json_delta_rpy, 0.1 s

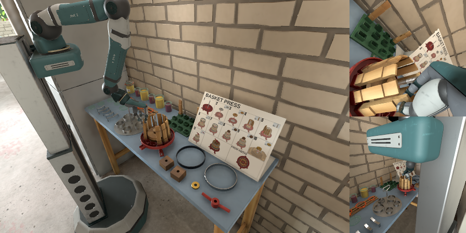R 334 -225 992, -3 -35 -94, 96 -27 7, 0, tips 15 37 124, 16 56 126, 6 44 63. Base. Camera 125 -1022 1535, 37 75 -55, 87 -49 -7

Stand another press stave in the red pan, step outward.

{}
